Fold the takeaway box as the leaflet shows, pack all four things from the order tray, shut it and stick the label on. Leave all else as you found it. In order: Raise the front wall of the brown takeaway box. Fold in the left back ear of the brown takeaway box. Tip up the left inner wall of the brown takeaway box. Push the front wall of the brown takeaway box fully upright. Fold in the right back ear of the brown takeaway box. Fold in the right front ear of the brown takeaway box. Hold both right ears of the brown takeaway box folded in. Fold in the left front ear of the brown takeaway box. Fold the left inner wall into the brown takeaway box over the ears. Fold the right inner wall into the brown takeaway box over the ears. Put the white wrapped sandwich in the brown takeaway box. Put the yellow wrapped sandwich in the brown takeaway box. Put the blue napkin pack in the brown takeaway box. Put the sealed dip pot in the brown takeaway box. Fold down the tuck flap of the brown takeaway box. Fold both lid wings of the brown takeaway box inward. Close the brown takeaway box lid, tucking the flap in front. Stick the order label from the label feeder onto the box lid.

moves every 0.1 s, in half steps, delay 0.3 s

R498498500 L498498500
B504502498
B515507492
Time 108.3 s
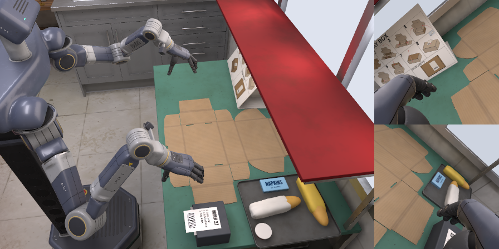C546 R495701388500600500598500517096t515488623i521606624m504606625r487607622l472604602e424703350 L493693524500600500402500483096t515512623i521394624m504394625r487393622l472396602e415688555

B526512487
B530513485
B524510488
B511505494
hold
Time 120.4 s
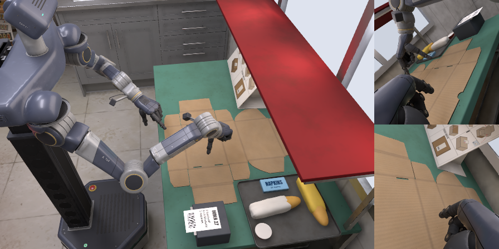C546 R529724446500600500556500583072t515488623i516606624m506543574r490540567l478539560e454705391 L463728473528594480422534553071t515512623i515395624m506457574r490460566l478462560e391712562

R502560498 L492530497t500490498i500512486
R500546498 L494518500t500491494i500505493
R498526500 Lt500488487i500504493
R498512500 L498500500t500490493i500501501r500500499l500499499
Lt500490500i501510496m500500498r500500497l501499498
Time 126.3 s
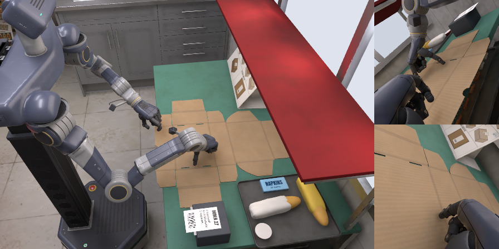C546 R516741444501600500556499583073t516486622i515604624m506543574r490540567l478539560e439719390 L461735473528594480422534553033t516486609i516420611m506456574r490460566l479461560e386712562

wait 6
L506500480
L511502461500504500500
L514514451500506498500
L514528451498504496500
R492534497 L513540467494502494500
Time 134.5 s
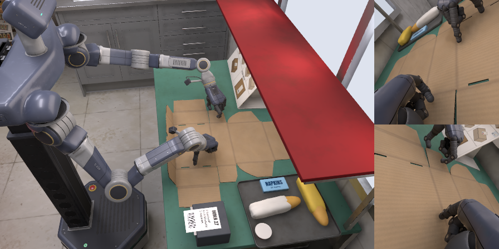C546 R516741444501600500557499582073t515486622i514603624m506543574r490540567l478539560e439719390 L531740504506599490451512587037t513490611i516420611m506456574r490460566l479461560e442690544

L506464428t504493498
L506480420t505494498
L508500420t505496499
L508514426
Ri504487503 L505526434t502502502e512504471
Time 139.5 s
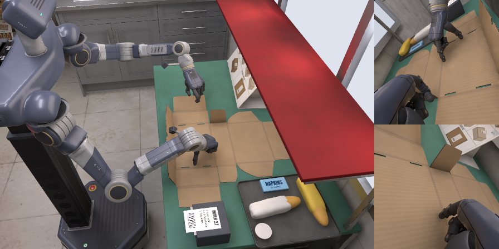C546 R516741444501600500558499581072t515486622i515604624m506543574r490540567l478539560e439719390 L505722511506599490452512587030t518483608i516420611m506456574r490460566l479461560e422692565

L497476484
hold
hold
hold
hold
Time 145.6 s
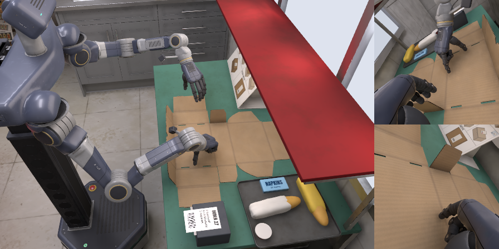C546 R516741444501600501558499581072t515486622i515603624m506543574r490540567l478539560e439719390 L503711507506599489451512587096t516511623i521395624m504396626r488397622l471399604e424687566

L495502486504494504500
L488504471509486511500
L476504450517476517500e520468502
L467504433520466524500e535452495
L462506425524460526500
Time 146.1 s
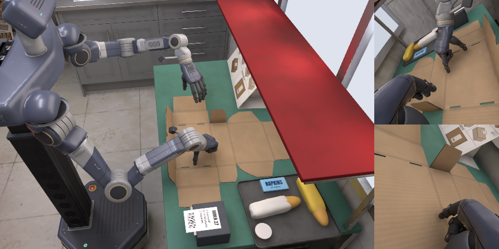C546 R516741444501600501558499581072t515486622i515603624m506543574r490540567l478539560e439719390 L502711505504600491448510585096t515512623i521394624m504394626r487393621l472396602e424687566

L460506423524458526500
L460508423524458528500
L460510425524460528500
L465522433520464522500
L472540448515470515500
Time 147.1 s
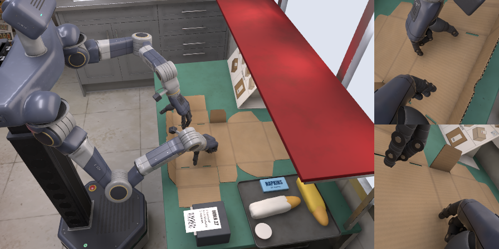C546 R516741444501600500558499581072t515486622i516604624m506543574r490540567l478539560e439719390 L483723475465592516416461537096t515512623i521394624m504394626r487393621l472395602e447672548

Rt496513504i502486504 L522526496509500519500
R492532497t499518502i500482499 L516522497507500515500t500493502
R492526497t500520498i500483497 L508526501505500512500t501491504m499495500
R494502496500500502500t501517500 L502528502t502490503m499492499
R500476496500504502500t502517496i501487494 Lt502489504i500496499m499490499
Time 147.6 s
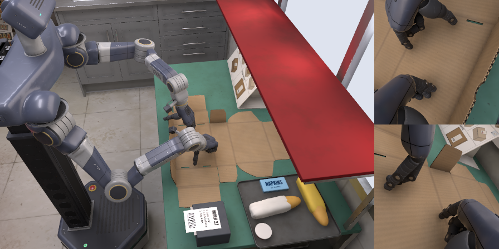C546 R516741444501600500558499581071t514487623i515603624m506543574r490540567l478539560e439719390 L488733474454586520421450535096t514519620i521395625m504399626r487393621l472395602e450676541

R513452485502500500500t501510492i500494492 Lt503485505i500495498m500489498
R523440464504494498500t500504494i500496492 L496528504506500506500t503482507i500494498m500487498
R535452433508486497500t500504492i500497493 Lt503482506i500492497m499486498
R547470409510478495500t500505498i500497500r500501499 Lt503483506i500491497m499484498r500499501
R556482400510474495500t501514496i501489498m500500497r500500497l501500498 Lt503482506i500491497m499484498
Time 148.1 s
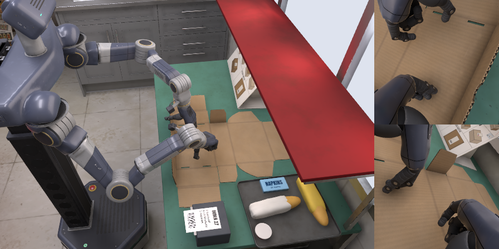C546 R516733441500600500558500582039t515509617i515583615m506543574r490540567l478539560e441718390 L489733474452586520422448535096t514519620i521399626m504401626r488394621l472395602e450676539

R558492404510472495500t500502499i500498500m501500500r500500499l501500500 Lt503481506i500491497m499483498
R554518424508478497500t500505498i501495497m500500498r500500499l500500499 Lt504479506i500491496m499483497r500501500
R550544448504486496500t500507498i501494497m500500497r500500497l500500498 Lt504479506i500491496m499482496
R540556473t500496498i500505499m500500501r500500501l500500501 Lt505477507i500491497m499481496
R529550488500498500500 Lt505475507i499494498m499481496
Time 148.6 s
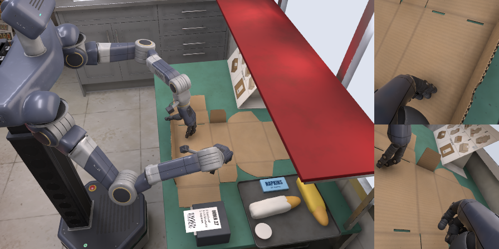C546 R529727418504599510539490591027t515518612i516575611m506543573r490540565l479539559e449708382 L488733474452585521422448534096t514518621i521397625m504399626r487392622l472395602e451676539

R516532497t500492499i499508501m500500503r500500502 Lt504476506m499480496
Rr500500501 Lt505474507i499493497m499480496
Li499493497m499479496
Lt504475507m499479495
Lt504478506m499478495
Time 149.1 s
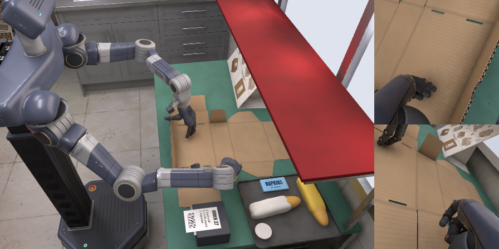C546 R536738413504599511534488593033t515514610i516580610m506543574r490540566l479539560e454702382 L488732474451585521423447534096t514518620i521394624m504397625r488394622l472395602e451675538

Lt504480505i500496498
R506504500 Lt504482504i500498499m499477495
R508506501 Li499500500
R510506501 Li500502501m498476494
Li500504501m498474493
Li500505502
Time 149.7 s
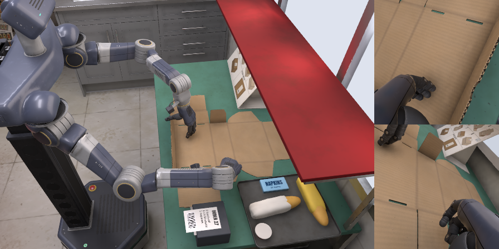C546 R536738413504599511535488593033t515514609i515580610m506543574r490540566l479539560e454702382 L488732474452585522422447534096t515513623i521393623m504397625r488394622l472395602e451675538

Li500506502m499472493
L496528506t500497501i500506502m499471492
Lt499502500i500506502m499470492
Lt499505499i500507502m499469491
Lt498506499i500507502
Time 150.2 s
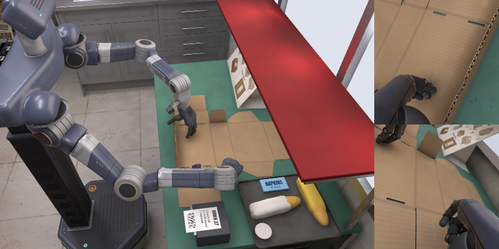C546 R537738412504599511535488593033t515514609i515580610m506543574r490540566l479539560e455702382 L489733474453586520421449534084t518498626i521398625m504399626r488394622l472395602e451676539

Lt498507498i500507502m499468491
R500502500 Lt498507498i500507501m499467490
Lt498506498i500498499
Li500491498m499467490
Lt498502499i500489498m499467490
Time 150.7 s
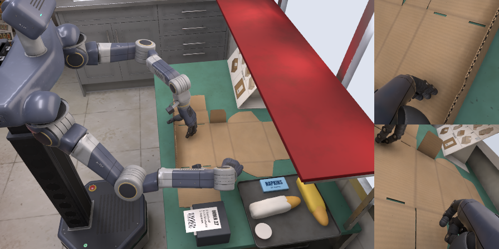C546 R537738412504599511535488593033t515514609i515580610m506543574r490540566l479539560e455702382 L489733474454586520421449534089t517505625i521403627m504399625r488394622l472395602e451676539

Li500493498m499467490
R506502502 Li501492498m499467490
R510506505 Li501492497
R508518505 Lt499499500i501491497
R506528506 Li501491497
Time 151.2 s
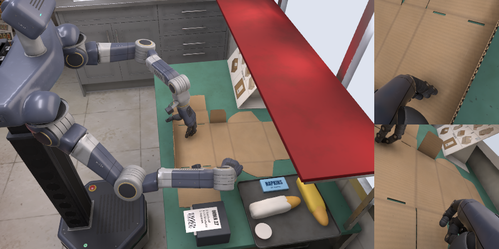C546 R537738412504599511535488593033t515514609i515580610m506543574r490540566l479539560e454702382 L489733474454586521421449534096t515512623i521400626m504397624r488393622l472395602e451676539

R504528506 Lt500498500i501491496
R503520508 Li501490496
R501510512 Lt501498501i501489496m498469491
R501504516 Lt501497501
R500504520500498500500 Li501490496
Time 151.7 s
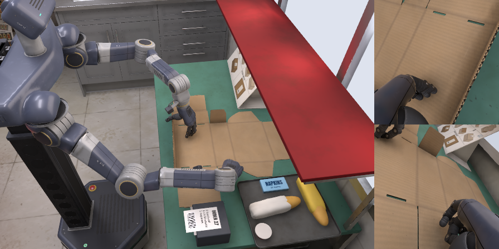C546 R538742414504599511535488593033t515514609i515580610m506543574r490540566l479539560e455701384 L488733474454586521421449534096t514511623i521398625m504396624r488393622l472395602e450676539

R501502518
R501498516 Li501490496m498470491
R503488516
R503472518t503503499 Lt500499500
R500456522e502494494
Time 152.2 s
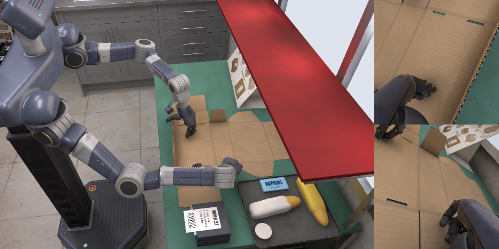C546 R538743417505599511534488593035t514512610i515580610m506543574r490540566l479539560e455702385 L488733474454586521421449534096t516509623i521396625m504396624r488393622l472395602e450676539

R499450532t505504498e504492496 Li502489495
R499450544t506505497 Lm499471491
R495458558 Lt499499500
R495470568t506505498 Lm500471492
R494488572t506504499
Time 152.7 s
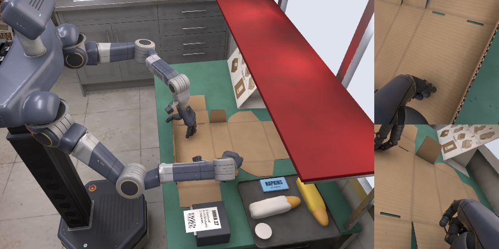C546 R538734420505599511534488593036t512510611i515580610m506543574r490540566l479539560e456701384 L488733474454586521421449534096t516508623i520395625m503396624r488393622l472395602e450676539

R496504572
R496520570t505499501 Lm500472493
R495530564t504497502 Lm499472493
R497534558t502497502 Lt500499501
R498542552t500497502 Lm499472493
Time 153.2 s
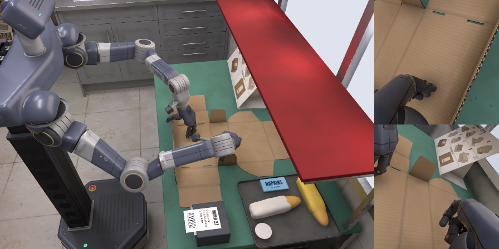C546 R536724436505599511533489594029t517518606i515580610m506543574r490540566l479539560e458700389 L488733474454586521421450534096t516508623i522394624m504396624r488393622l472395602e450676539

R499550542t498498502
R500554530t497498501
R501548518t496499501 Lt500498500i500490496
R501534508t496499500 Lm499473493
R502510498 Lt499499500
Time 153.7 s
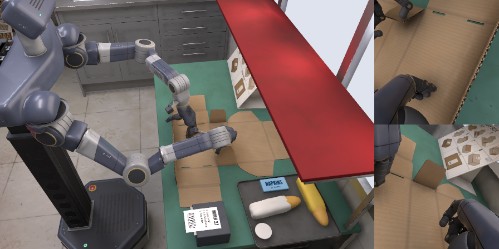C546 R535734451504599511534488593033t520514609i515580610m506543574r490540566l479539560e457703396 L489733474454586521421450534096t516510623i522394624m504396624r488393622l472395602e450676539

R503488490t497500500 Lt499499500
R508454475 Lm499474493
R507424458e512478471 Li500492496
R504412446e513472463
R503416442t501501500 Li500493497
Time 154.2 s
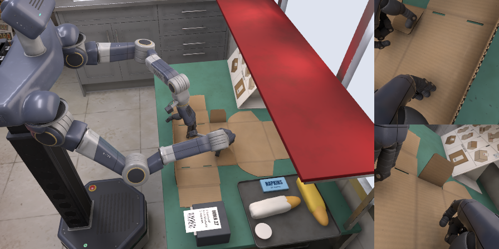C546 R535739452504599511534488593034t515513609i515580610m506543574r490540566l479539560e456705398 L488733474454586520421450534096t516509623i521393624m504396625r488393622l472395602e450676539

R502434452 Li500496498
R501456468 Li500496499
R501478486 Li500498499
R502494496 Li499500500
Li499501501
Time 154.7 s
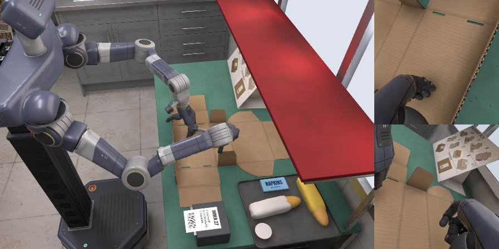C546 R535718440505599511534488593033t515513609i515580610m506543574r490540566l479539560e459699390 L488733474454586520421450534096t515508623i521393623m504396625r488393622l472395602e450676540

Li499503502
Lt500498501i499504502
Li500503500m500473493
hold
R500502502 Lm500472493
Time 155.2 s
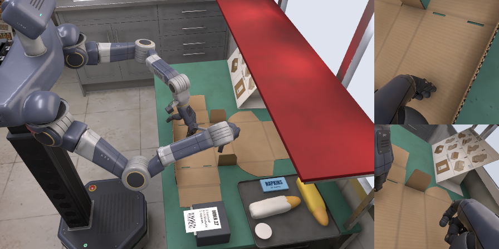C546 R535715438504599511534488593033t515514609i515580610m506543574r490540566l479539560e460697389 L489733474454587520421450534096t515509623i521395625m504397625r488393622l472395602e450676539

Lt500498500i500495498
Li500493498
hold
Li500494498
hold
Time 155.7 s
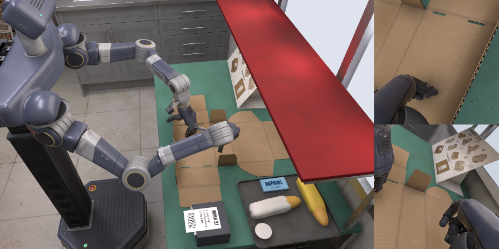C546 R535715438504599511534488593033t515514609i515580610m506543574r490540566l479539560e459698389 L489733474454586521421449534095t515510623i521402626m504398624r488393622l472395602e451676539

Li501493498m499472493
Li501493497
Li501492497
R502500500 Li501492497
Li501491497
hold
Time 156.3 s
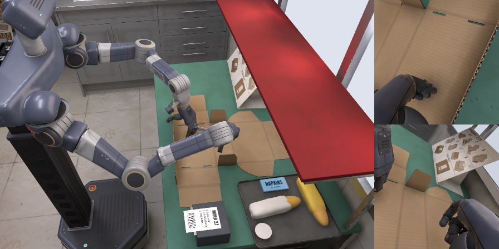C546 R534715438504599511534488593033t515514609i515580610m506543574r490540566l479539560e459698389 L489733474454586521421450534096t516508623i521398625m504397625r488394622l472395602e450676539

Lm498472493
Li501491497
Li501490496
hold
Li502489495
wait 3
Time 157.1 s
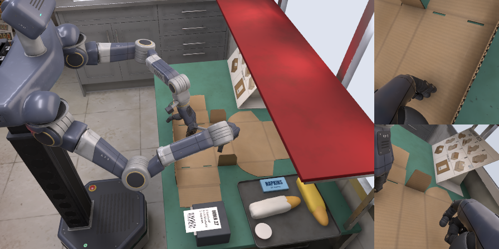C546 R534715438504599511534488593033t515514609i515580610m506543574r490540566l479539560e460697389 L489733474454586521421450534096t516509623i521395624m504397624r488394622l472395602e450676539

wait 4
Li501490495
hold
hold
Ri500501501 Lm498473493
Rt501497505i500505507m500501507r500500503
Rt504489512i502514513m498510530r499500519l501498510
Rt501481513i503519512m498538547r497521547l500505533
Rt499480508i505518506m498559540r497548552l496534547
Rt499485502i504508502m500552520r498561534l492563532
Rt500493500m500524503r500548509
Rt499497500i501501500m500510500r501521499l497533494
Rt499499500r500510498l500512495
